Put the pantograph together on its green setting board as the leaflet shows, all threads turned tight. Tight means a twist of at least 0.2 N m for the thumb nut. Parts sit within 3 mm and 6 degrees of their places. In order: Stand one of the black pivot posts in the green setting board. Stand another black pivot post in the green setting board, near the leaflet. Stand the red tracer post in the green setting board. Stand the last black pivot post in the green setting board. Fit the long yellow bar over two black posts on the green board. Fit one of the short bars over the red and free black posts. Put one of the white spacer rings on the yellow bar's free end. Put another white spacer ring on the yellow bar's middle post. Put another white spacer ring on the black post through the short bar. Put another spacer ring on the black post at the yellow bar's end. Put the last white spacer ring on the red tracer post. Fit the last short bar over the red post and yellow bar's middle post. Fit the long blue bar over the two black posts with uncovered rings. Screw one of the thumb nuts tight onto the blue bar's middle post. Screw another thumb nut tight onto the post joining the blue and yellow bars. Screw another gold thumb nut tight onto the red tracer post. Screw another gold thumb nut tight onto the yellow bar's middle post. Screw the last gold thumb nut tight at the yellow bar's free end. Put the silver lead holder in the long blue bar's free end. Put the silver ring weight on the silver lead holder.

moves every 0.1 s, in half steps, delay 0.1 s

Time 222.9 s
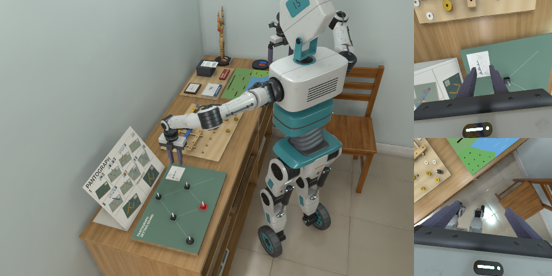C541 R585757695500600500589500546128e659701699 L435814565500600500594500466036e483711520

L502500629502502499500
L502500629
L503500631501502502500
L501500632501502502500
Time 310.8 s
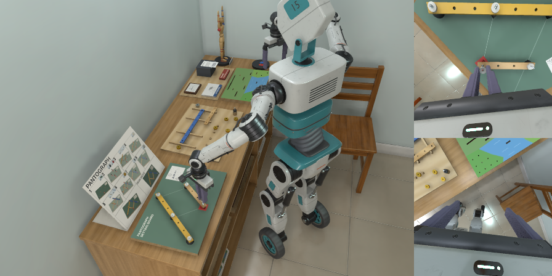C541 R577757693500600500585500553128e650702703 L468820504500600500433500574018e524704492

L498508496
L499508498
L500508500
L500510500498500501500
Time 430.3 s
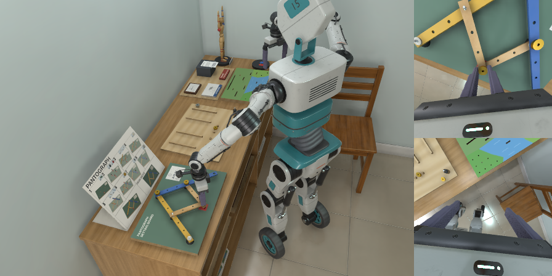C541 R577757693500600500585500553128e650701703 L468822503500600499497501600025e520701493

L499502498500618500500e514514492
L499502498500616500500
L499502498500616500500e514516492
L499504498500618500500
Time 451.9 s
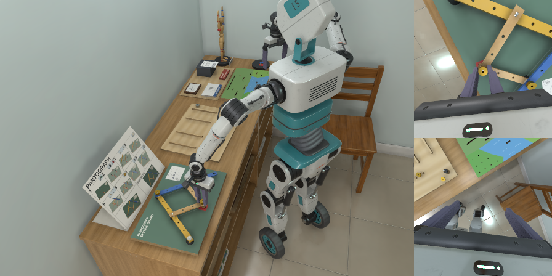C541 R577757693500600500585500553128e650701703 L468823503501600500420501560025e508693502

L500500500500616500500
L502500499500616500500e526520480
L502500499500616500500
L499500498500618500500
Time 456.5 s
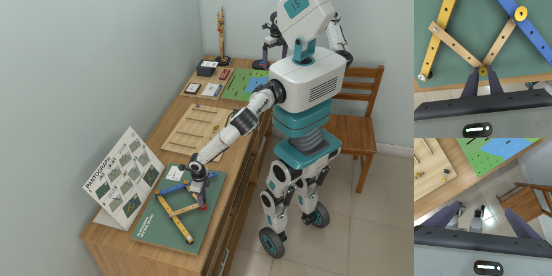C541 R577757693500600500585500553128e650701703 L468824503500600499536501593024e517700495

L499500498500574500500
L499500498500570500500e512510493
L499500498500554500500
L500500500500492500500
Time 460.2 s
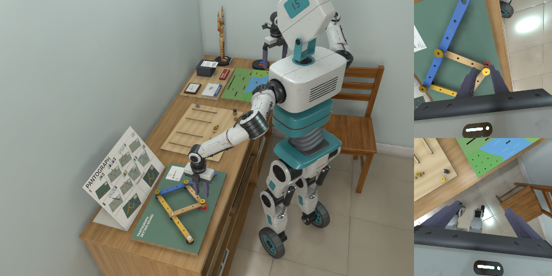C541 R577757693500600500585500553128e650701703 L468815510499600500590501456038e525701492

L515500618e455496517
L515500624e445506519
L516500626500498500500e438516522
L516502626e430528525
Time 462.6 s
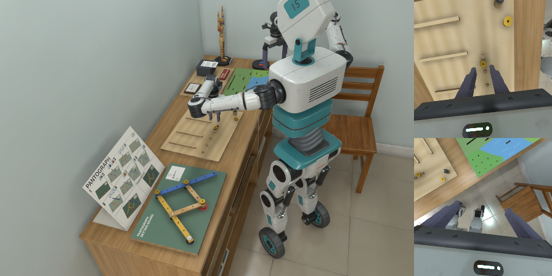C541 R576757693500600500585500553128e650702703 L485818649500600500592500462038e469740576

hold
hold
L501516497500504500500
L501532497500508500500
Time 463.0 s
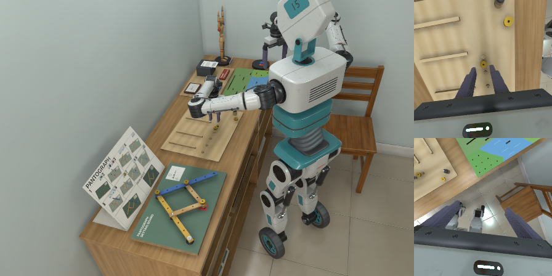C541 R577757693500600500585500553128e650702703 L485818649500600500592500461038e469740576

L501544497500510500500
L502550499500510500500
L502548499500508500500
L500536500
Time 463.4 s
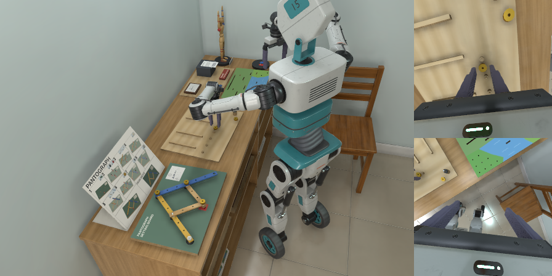C541 R577757693500600500585500553128e650702703 L486828648500600500589500455038e470743577

L500522500
L500512500
L500506500
hold
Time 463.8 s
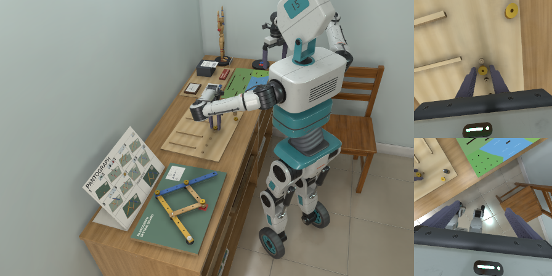C541 R577757693500600500585500553128e650702703 L486833649500600500589500454038e471746578

hold
L500500500500500500481
hold
hold
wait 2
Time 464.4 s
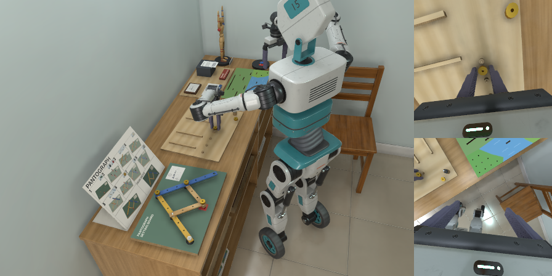C541 R577757693500600500585500553128e650702703 L486833648500600500589500454025e471746578

hold
L500500500500500500494
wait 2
L500488500
L499476498500498500500
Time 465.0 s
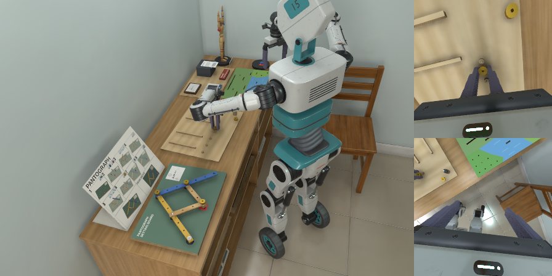C541 R577757693500600500585500553128e650702703 L486833648500600500589500454024e471746578

L497458493500494500500
L496444484500486500500
L489438468500468500500
L482442447499452498500
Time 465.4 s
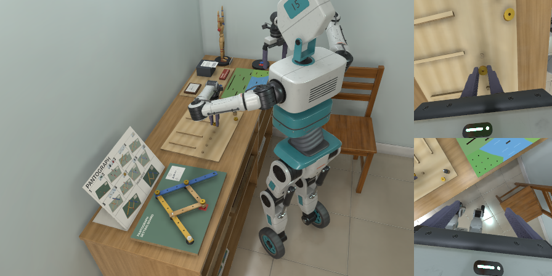C541 R577757693500600500585500553128e650702703 L485822646500600500593501462024e469742575

L475454430499436498500
L470468417499424498500
L468484409498418501500
L468496409498416501500
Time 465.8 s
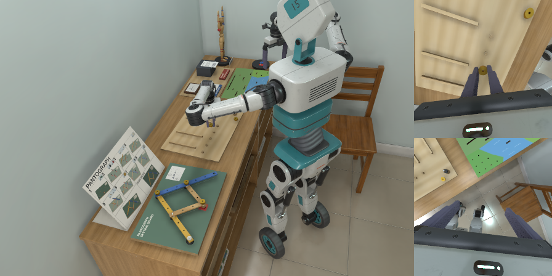C541 R576757693500600500585500553128e650702703 L479813630500600501599500513024e468736558

L468500409499414498500
L468500409499414498500
L468500407498414501500
L468500407498414501500
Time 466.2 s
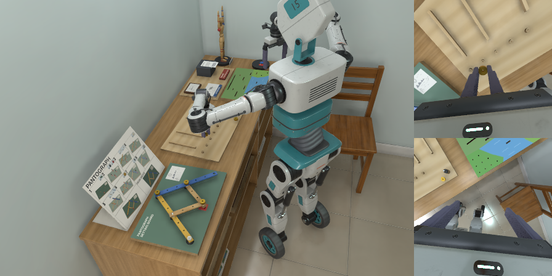C541 R576757693500600500585500553128e650702703 L472813609500600500570500571024e471730538

L468500407500416500500
L468500407500416500500
L468500409498414501500
L467500410498414501500e543468443
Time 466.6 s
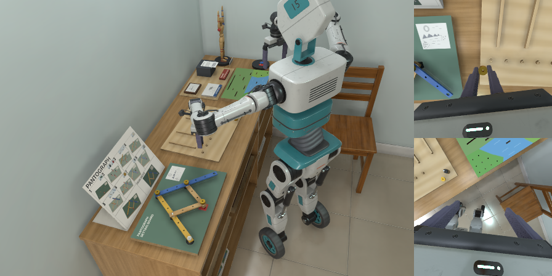C541 R577757693500600500585500553128e650702703 L464813588500600500511500599024e479720521

L468500409500416500500
L466500408500416500500
L468500407497416499500
L468500409498414501500
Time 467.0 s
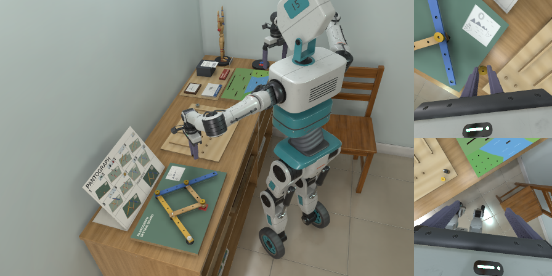C541 R577757693500600500585500553128e650702703 L456813566500600500441500581024e491711509

L468500407498414501500e536480472
L468500407500416500500e533488475
L468500409500416500500e530488479
L467500410498416501500e525490483
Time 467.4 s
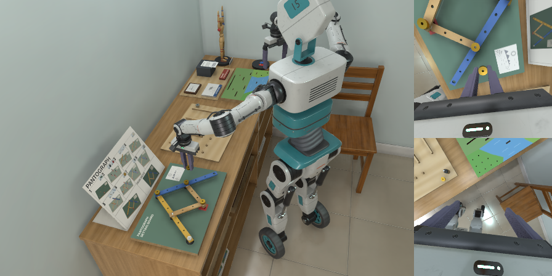C541 R577757693500600500585500553128e650701703 L449813545500600500404500527024e498708503

L468500407498416501500
L468500407498414501500
L468500407500414500500
L468498407500416500500e505504496
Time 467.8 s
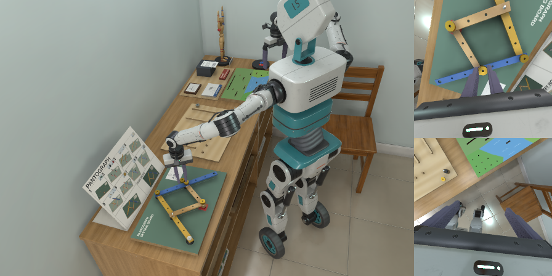C541 R577757693500600500585500553128e650701703 L443813527500600500405500470024e501706502

L468498407498416501500e501510497
L467500410498416501500e494510502
L467500412498418501500e487514505
L471500415498422501500
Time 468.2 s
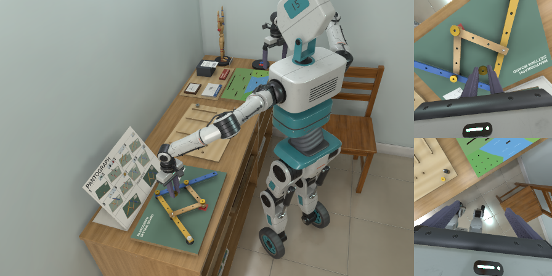C541 R577757693500600500585500553128e650702703 L435813507501600500443501418024e501708501

L474504428498434501500
L479508444498448501500
L486512462498466501500
L493516479498482501500
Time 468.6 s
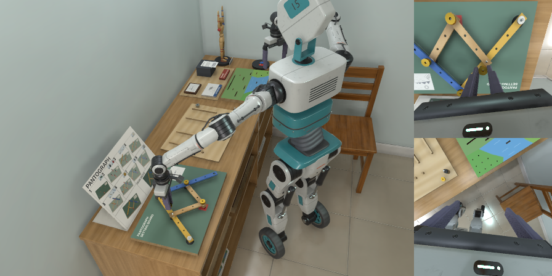C541 R576757693500600500585500553128e650701703 L430815491501600500489500401024e495713505

L496514491498492501500
L499510498
L500506500
hold
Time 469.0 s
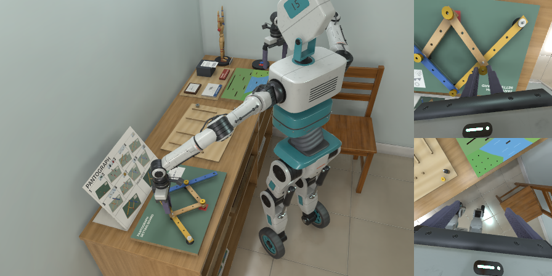C541 R577757693500600500585500553128e650701703 L430817490500600499493499400024e494714505

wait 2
L502500499502500499500
L506504500
L508506499
L510506498
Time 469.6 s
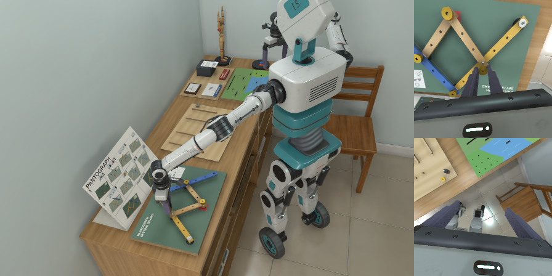C541 R576757693500600500585500553128e650701703 L430818490501600500492500400024e494715505

L510506498
L507506497
L507506497
L506506498501500502500
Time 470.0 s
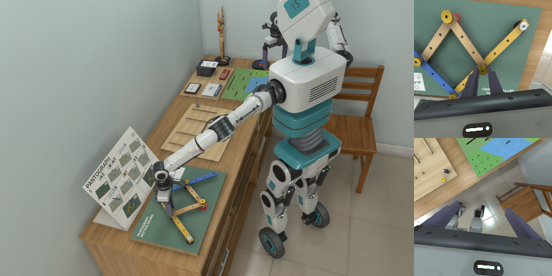C541 R577757693500600500585500553128e650701703 L432819490501600500492500400024e495714504

L502506499
L500506500
L501508502
L500510500
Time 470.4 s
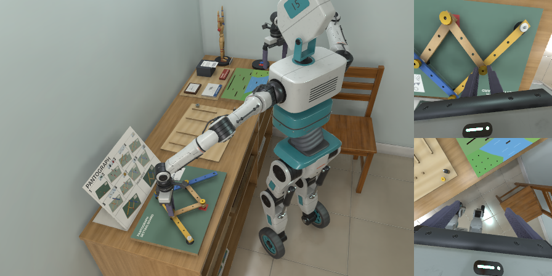C541 R577757693500600500585500553128e650701703 L433821489500600501492501400024e496714504

L500508500
hold
hold
L500502500500550500500e506512493
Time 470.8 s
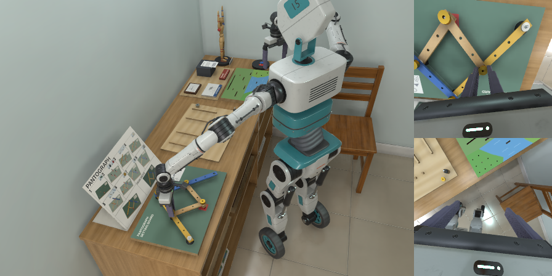C541 R577757693500600500585500553128e650701703 L433822489500600500492500400024e495715504

L500502500500600500500
L501502502500614500500
L501502502500616500500e506512493
L503502501500618500500
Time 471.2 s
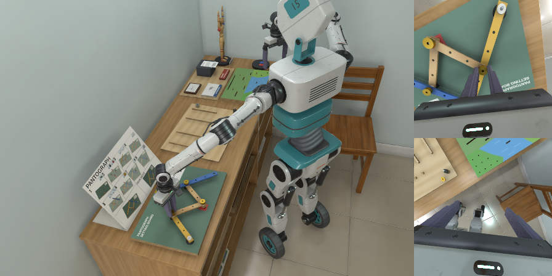C541 R577757693500600500585500553128e650701703 L433822490500600500430500429024e497718503

L503502501502618499500e508516492
L503502501501616497500
L503502501499616498500
L502502499500618500500e510512492
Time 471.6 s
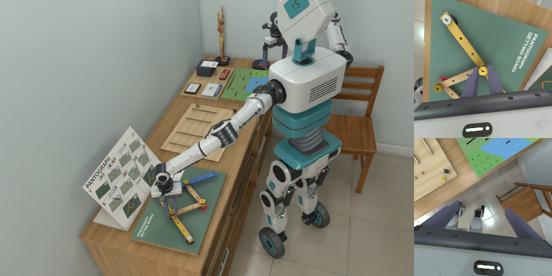C541 R577757693500600500585500553128e650702703 L433822490501600500400501500024e498720502

L502502499502616499500
L502502499502616499500
L502502499500618500500e508510492
L502502499499618498500
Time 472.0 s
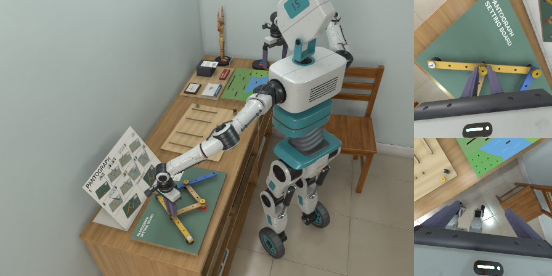C541 R577757693500600500585500553128e650701703 L433822490500600499438500578024e500722500

L502502499499616498500
L502502499500616500500e507512495
L502502499502618499500
L500502500499618498500e504512498
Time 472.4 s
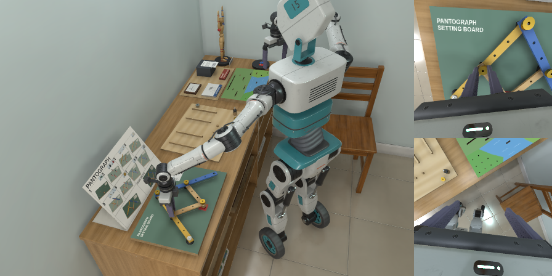C541 R577757693500600500585500553128e650702703 L433822489499600499533501594024e502724499

L500502500499616498500
L500502500500616500500
L500502500500618500500e507510497
L500502500500618500500
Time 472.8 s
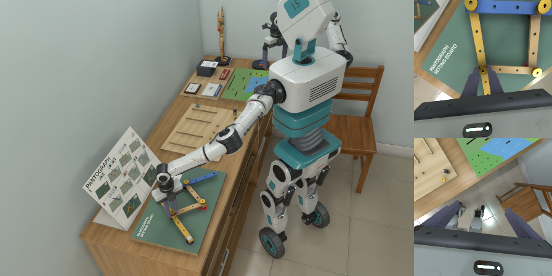C541 R577757693500600500585500553128e650701703 L433822489499600500594501533024e503726499

L500502500501612497510
L500502500499592498500e496510502
L500502500500558500500
L498502501500486500500
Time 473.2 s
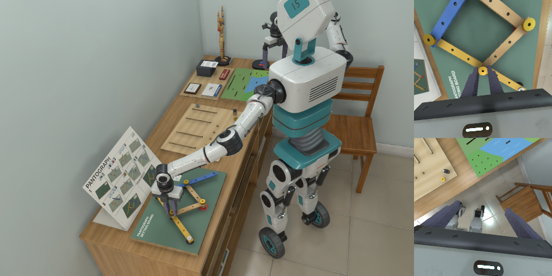C541 R577757693500600500585500553128e650701703 L433822489500600500593500464030e503728499

L500500500500416500500
L498498501500388500500e498496501
L500498500500384500500
L500500500500382500500
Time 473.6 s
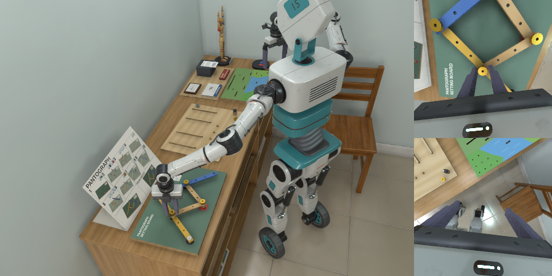C541 R577757693500600500585500553128e650702703 L433823489499600500600501507034e502727499

L500500500500382500500e494494502
L500500500500382500500
L500500500500384500500
L500500500498384501500e494492502
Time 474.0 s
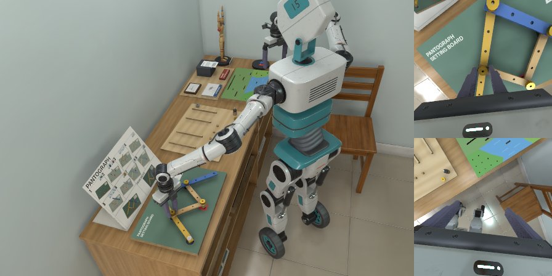C541 R576757693500600500585500553128e650702703 L433823489500600500547500588034e501724500

L500500500498382501500
L500500500500382500500
L500500500500384500500e498494505
L500500500500384500500
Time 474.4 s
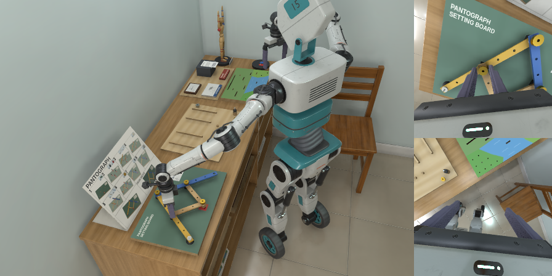C541 R577757693500600500585500553128e650702703 L433823489501600499470501596034e500723500

L500500500500384500500
L500500500500384500500
L501500502500382500500e497490503
L500500500500382500500
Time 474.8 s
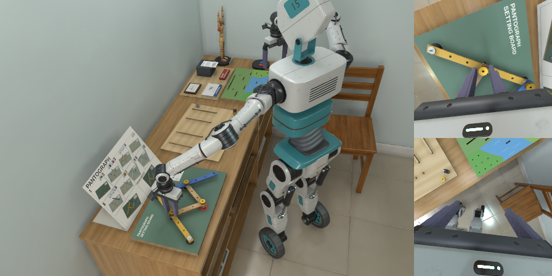C541 R577757693500600500585500553128e650701703 L433823489501600500407501537034e498721502

L500500500500384500500e493490505
L500500500500384500500
L499500503500384500500e497492503
L501500502499384498500
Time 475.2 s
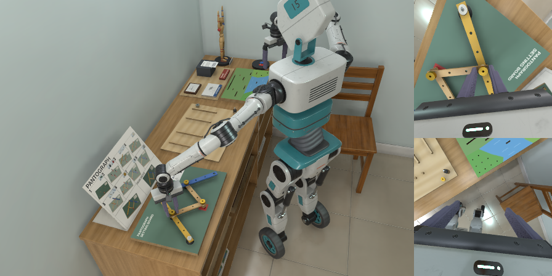C541 R577757693500600500585500553128e650702703 L433823489500600501413500450034e497718502

L500500500500386500486
L499500498500408500500
L500500500500434500500e496498502
L500500500500464500500
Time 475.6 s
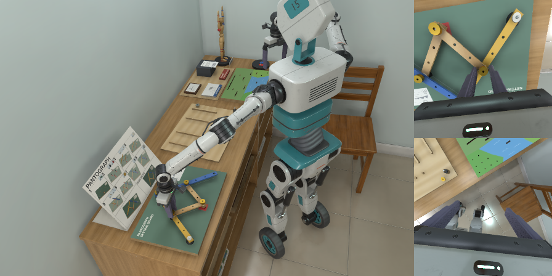C541 R577757693500600500585500553128e650702703 L433823490500600501477501403030e495716504

hold
hold
L500500500500502500493
L500500500500500500504
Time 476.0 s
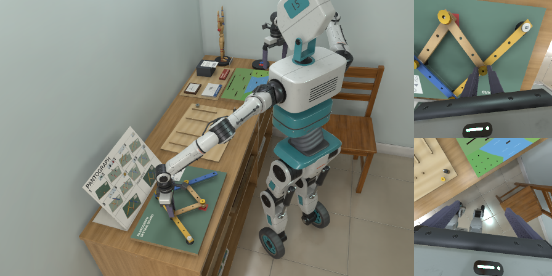C541 R577757693500600500585500553128e650701703 L433823489500600501493500400024e496716504

hold
hold
L500500500500550500500
L500500500500600500500
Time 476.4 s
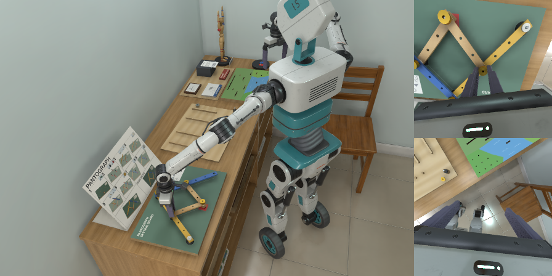C541 R577757693500600500585500553128e650701703 L433823489500600500488500401024e496716504

L501500502500616500500e508512492
L501500502500618500500
L501500502500618500500e510514492
L501500502502616499500
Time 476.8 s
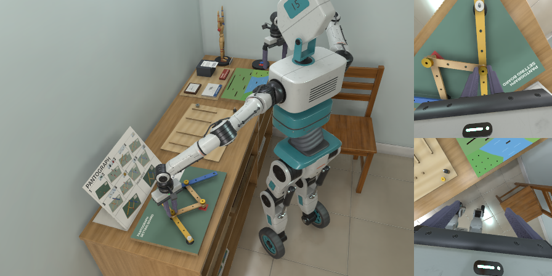C541 R576757693500600500585500553128e650701703 L433823489500600500415500447024e497718503

L500500500502616499500
L501500502500616500500e506512493
L503500501500618500500
L500500500500618500500
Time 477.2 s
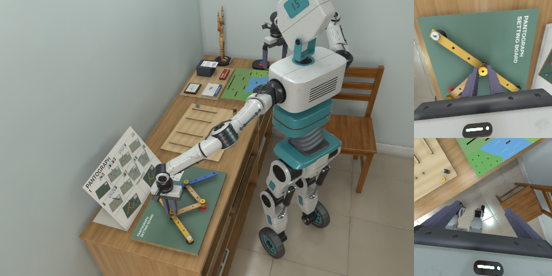C541 R576757693500600500585500553128e650701703 L433823489501600499406501533024e498721501

L500500500502616499500e507510495
L500500500502616499500
Re500498500 L500500500500618500500e508512494
L501500502500618500500
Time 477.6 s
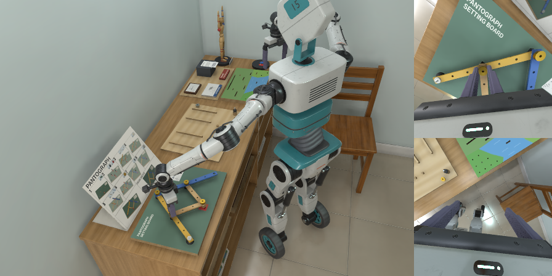C541 R576757693500600500585500553128e650701703 L433823489500600499478501598024e500723500

L500500500500616500500
L500500500500616500500e507514495
L500500500500618500500
L500500500502618499500
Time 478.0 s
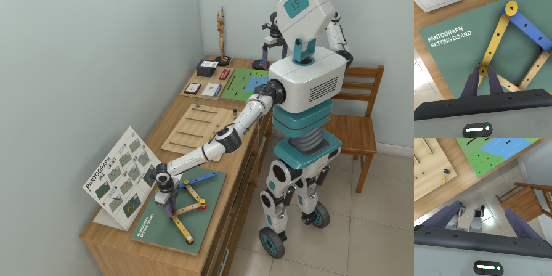C541 R577757693500600500585500553128e650701703 L433823489499600499563501578024e502725499

L500500500502616499500
L501500502500616500500e507510497
L501500502500618500500
L501500502500614500510
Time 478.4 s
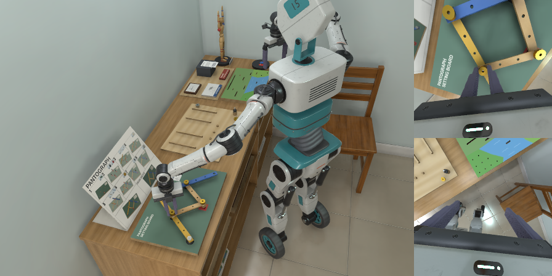C541 R576757693500600500585500553128e650701703 L433823489499600500599501511024e502727499

L501500502500592500500e499510498
L501500502500558500500
L500500500502484499500
L501500497500416500500
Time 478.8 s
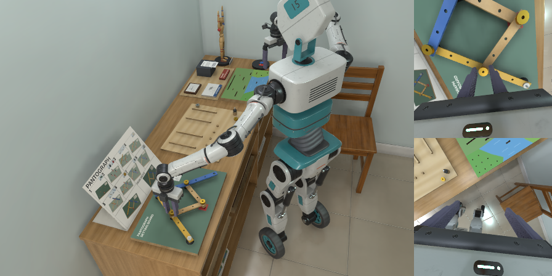C541 R577757693500600500585500553128e650702703 L433823490499600500591501458034e503728498

L500502500500388500500e498496501
L500500500500384500500
L500500500500382500500
L500500500500382500500e494494502
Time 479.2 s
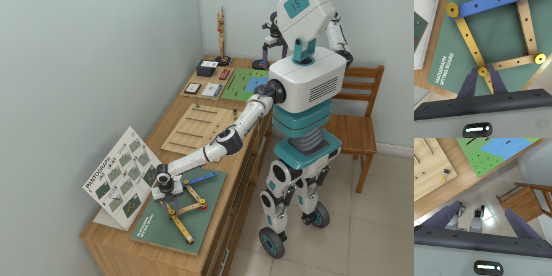C541 R576757693500600500585500553128e650701703 L433823489499600500592501540034e502727499

L500500500500384500500
L499500498500384500500
L500500500500382500500e493496503
L500500500500382500500
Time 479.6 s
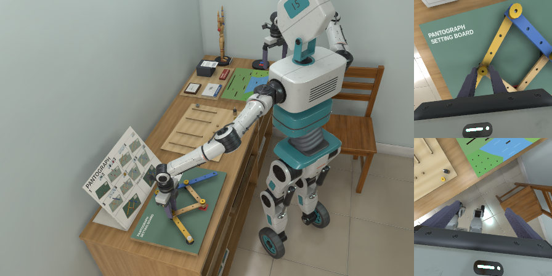C541 R577757693500600500585500553128e650701703 L433823489500600499515501599034e501725500

L500500500500384500500
L500500500500384500500e497492503
L500500500498384501500
L502500499500384500500
